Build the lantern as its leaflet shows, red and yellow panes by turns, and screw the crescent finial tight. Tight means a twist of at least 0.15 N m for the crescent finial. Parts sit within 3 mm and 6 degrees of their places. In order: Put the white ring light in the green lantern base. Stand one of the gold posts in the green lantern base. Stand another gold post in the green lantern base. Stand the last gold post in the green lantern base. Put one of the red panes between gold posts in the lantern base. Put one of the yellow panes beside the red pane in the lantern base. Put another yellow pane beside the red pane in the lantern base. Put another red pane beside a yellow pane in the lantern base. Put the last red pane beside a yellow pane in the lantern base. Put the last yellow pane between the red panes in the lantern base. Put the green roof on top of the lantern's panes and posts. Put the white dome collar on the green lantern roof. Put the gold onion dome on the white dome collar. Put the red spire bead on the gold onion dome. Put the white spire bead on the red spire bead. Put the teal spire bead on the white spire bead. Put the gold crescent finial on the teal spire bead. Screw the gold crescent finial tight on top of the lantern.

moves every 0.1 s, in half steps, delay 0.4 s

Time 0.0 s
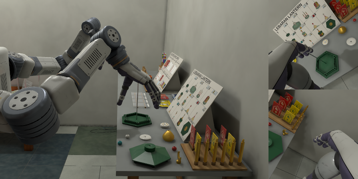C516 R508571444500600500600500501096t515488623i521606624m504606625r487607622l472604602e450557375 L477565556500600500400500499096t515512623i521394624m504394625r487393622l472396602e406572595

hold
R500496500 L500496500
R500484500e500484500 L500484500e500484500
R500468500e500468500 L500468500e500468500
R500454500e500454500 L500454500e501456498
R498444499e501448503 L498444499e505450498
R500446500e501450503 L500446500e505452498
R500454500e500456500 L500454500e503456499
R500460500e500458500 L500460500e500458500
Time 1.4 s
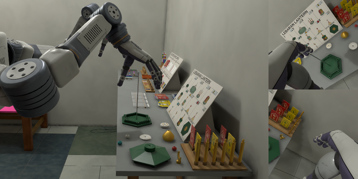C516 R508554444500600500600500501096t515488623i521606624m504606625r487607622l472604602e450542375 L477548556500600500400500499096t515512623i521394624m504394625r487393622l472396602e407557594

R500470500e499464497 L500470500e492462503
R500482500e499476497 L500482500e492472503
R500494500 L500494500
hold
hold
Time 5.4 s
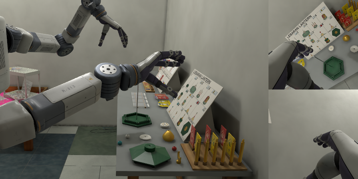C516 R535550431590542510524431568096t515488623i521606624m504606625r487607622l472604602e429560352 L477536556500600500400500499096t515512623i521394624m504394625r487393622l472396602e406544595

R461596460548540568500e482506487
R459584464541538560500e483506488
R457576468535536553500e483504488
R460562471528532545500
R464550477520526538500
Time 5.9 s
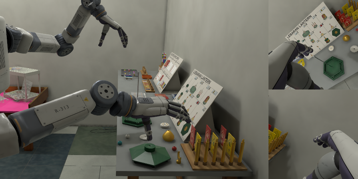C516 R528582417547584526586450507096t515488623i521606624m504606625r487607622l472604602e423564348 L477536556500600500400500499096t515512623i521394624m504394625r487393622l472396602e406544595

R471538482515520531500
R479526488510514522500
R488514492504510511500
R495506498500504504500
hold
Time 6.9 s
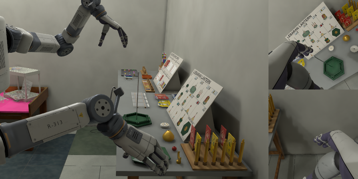C516 R514602410515589543594500467096t515488623i521606624m504606625r487607622l472604602e418566345 L477536556500600500400500499096t515512623i521394624m504394625r487393622l472396602e406544595

Ri495500500m501445465r502437471l505448498
Rm502458453r502446450l507438471
Ri498500500m502482464r502473451l505458452
Rr501495473l502487461
Rl500500484
Rr500501497l501500498
Rr500500498l501500498 B501500502
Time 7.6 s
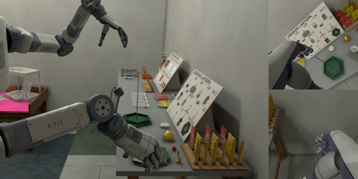C516 R514602410515589542594500467073t515488623i516605624m505549592r489545595l477552600e418566345 L477536556500600500400500499096t515512623i521394624m504394625r487393622l472396602e406544595

B503500510
B507500520
Rl500500499 B512501532
B516501542
B519500553
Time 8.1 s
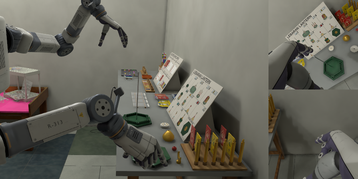C516 R514602410515589543594500467072t515488623i516606624m506543575r490540567l479538562e419566345 L477536556500600500400500499096t515512623i521394624m504394625r487393622l472396602e406544595

B522499561
B526498568
B529496574
B530494578
B531493582
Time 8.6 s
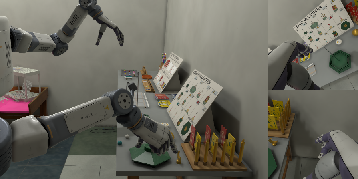C516 R526602431509589544598500479072t515488623i515606624m506543575r490540566l479539560e439566354 L471536571500600500401500486096t515512623i521394624m504394625r487393622l472396602e396544601

B531491582
B531489583
B530488581
B528486579
B524485574
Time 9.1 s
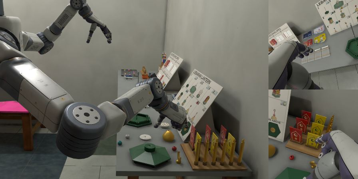C516 R544602477497589545600500506072t515488623i515606624m506543575r490540566l479539560e480566380 L453536598500600500408500461096t515512623i521394624m504394625r487393622l472396602e372544606

B521486568
B519487562
B515488552
B512489542
B509492532
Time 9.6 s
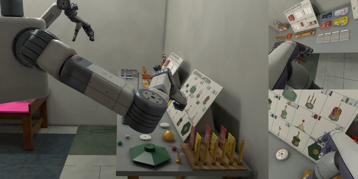C516 R549602525485589542594500534072t515488623i515606624m506543575r490540566l479539560e515566415 L428536616500600500423500436096t515512623i521394624m504394625r487393622l472396602e348544601

B506494521
B502497510
hold
hold
hold
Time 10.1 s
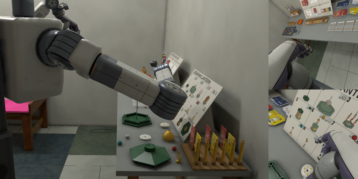C516 R545602552478589539587500549072t515488623i515606624m506543575r490540566l479539560e532566438 L411536621500600500435500424096t515512623i521394624m504394625r487393622l472396602e334544592

hold
hold
E487503
E460510
E425519
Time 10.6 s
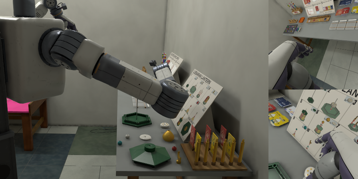C516 R544602555477589539586500551072t515488623i515606624m506543575r490540566l479539560e533566440 L408536621500600500437500422096t515512623i521394624m504394625r487393622l472396602e333544591

E393527
E374532
E371533
E386529
E417521
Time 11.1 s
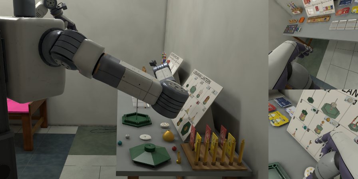C516 R544602555477589539586500551072t515488623i515606624m506543575r490540566l479539560e533566440 L408536621500600500437500422096t515512623i521394624m504394625r487393622l472396602e333544591

hold
hold
hold
hold
hold
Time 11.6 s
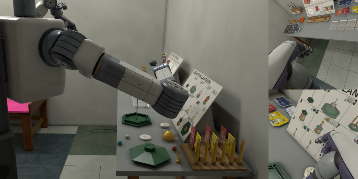C516 R544602555477589539586500551072t515488623i515606624m506543575r490540566l479539560e533566440 L408536621500600500437500422096t515512623i521394624m504394625r487393622l472396602e333544591

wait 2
R502518496t500502501i500498501
R505536496t500506502i500494502m500500498r500501499l500501499
R506550492t500505501i500495501m500500499r500501500
R508552493t500511501i500491501
R508554493t500502500i500499500
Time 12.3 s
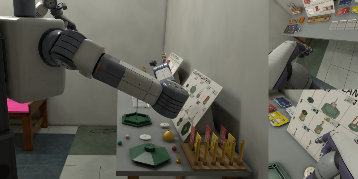C516 R544602556477589539586500551072t515488623i515606624m506543575r490540566l479539560e533566441 L408536621500600500437500422096t515512623i521394624m504394625r487393622l472396602e333544591

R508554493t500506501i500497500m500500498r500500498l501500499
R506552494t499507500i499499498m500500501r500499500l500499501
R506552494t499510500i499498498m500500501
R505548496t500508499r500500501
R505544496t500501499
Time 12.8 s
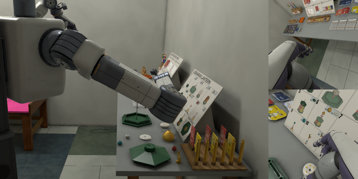C516 R546613554477589538586500552055t515498625i516593627m506543574r490541566l478540559e531570439 L408536621500600500437500422096t515512623i521394624m504394625r487393622l472396602e333544591

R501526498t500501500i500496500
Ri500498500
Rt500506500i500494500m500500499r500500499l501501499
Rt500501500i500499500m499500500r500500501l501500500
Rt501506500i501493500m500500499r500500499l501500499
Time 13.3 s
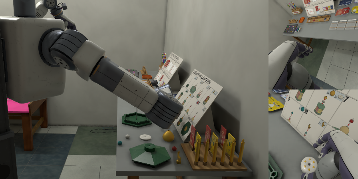C516 R548626553477589538586500552045t515507624i515591625m506543574r490540566l478539560e528574439 L408536621500600500437500422096t515512623i521394624m504394625r487393622l472396602e333544591

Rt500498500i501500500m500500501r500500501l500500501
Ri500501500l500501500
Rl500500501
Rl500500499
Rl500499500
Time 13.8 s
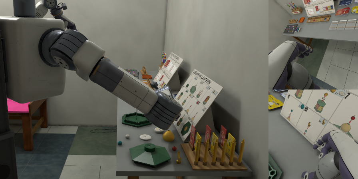C516 R547627552477589539586500551039t515510625i515585626m506543574r490540566l479539560e528575439 L408536621500600500437500422096t515512623i521394624m504394625r487393622l472396602e333544591

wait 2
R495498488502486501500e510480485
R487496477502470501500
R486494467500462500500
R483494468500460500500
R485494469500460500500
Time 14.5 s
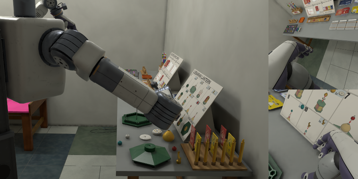C516 R547627552477589539586500551042t515508625i515586626m506543575r490540566l478539560e528575439 L408536621500600500437500422096t515512623i521394624m504394625r487393622l472396602e333544591

R485494469500462500500
R485496469499462502500
R485496469499460502500
R485494469500460500500
R483494468500460500500
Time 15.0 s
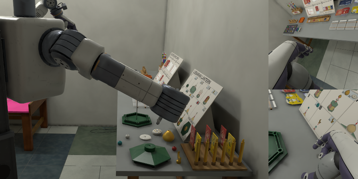C516 R543626545465589529564500577042t515508625i515586626m506543575r490540566l478539560e532566432 L408536621500600500437500422096t515512623i521394624m504394625r487393622l472396602e333544591

R481496472500460500500
R483500473500462500500
R486510479502472501500
R491520486502482501500
R495516493499490502500
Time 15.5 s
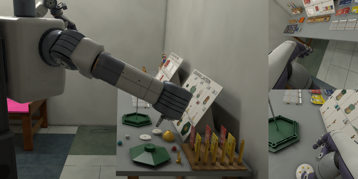C516 R539624537458589517537500593042t515508625i515586626m506543575r490540566l478539560e533562428 L408536621500600500437500422096t515512623i521394624m504394625r487393622l472396602e333544591

R498506499
hold
hold
hold
R502518501t500502500i500497500m500500499r500500499l500501499
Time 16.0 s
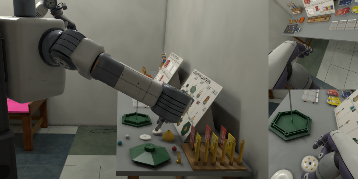C516 R536627532455589507516500599042t515508625i515586626m506543575r490540566l478539560e532565428 L408536621500600500437500422096t515512623i521394624m504394625r487393622l472396602e333544591

R504534502501502498500t500507500i500493500m500500497r500500497l501501498
R501544503t500502500i500498500m500500499r500500499l501500500
R502540501t500499500i500501500m500500501r500500501
R500524500l500500501
hold
hold
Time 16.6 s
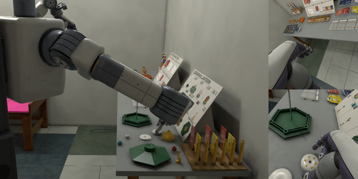C516 R536631532455589508516500599036t515511625i515582626m506544573r490540565l479539559e531566430 L408536621500600500437500422096t515512623i521394624m504394625r487393622l472396602e333544591

Rt500504500i500495500
R500502500
Rt500505500
Ri500495500
Rt499504500i500495500
Rt499504500i500495500
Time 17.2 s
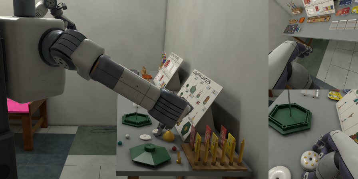C516 R536635532456589508517500599038t515510625i515583626m506544574r490540566l479539560e530569431 L408536621500600500437500422096t515512623i521394624m504394625r487393622l472396602e333544591

Rt499504500i500494500
Rt499504500i500494500
Rt499502500i500498500
Rt500508499i501494499m500500499r500500499l500500499
Rt500513498i501489497m500500497r500500497l500500497
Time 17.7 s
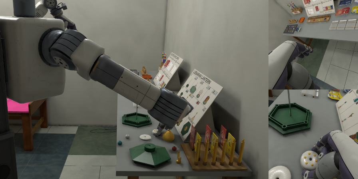C516 R536635532456589508517500599031t516513625i515575626m506544574r490540566l479539560e530569431 L408536621500600500437500422096t515512623i521394624m504394625r487393622l472396602e333544591

Rt500516497i501486496l501500497
Rm500500497r500500497
R500498500t500517497i502485497m500500497r500500497l501501498
R500484500t500516498m500500497l501500498e506486497
R499464502m500500497r500500497l500500498
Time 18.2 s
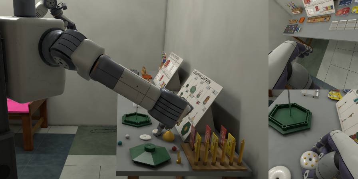C516 R536635532456589508517500599028t516514625i515572626m506544573r490540565l479539558e530569431 L408536621500600500437500422096t515512623i521394624m504394625r487393622l472396602e333544591

R494438511500504500500m500500497r500500497l500500498
R485420519500508500500
R478406529500512500500t502516498m500500497r500501497l500501498
R473398533500514500500
R471396537500514500500
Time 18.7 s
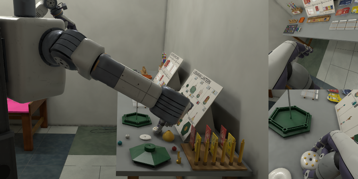C516 R536631533456589508517500599027t515515624i515572625m506544568r490540560l479540555e531567430 L408536621500600500437500422096t515512623i521394624m504394625r487393622l472396602e333544591

R470394539500516500500m500501498r499501499l500501499e516460513
R468394542499518502500
R469396545499518502500
R466396550502520501500r500502499
R466398550500520500500
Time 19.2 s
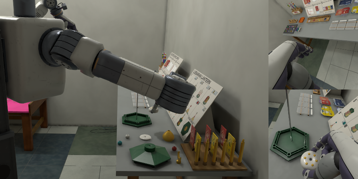C516 R531609539457589512526500596027t515516624i515572625m506544565r490541557l479541552e535558429 L408536621500600500437500422096t515512623i521394624m504394625r487393622l472396602e333544591

R467402548499520502500
R469402549500520500500
R470410547500520500500e506466560
R469426545500518500500
R468454546500518500500
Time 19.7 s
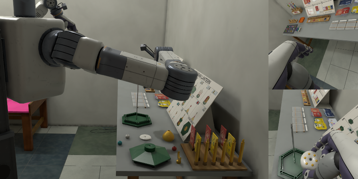C516 R522580553460589520544500590028t515516624i515572625m506545563r490543556l478541551e538550437 L408536621500600500437500422096t515512623i521394624m504394625r487393622l472396602e333544591

R470484547500518500500
R478512536500514500500
R488524523500510500500
R495520509
hold
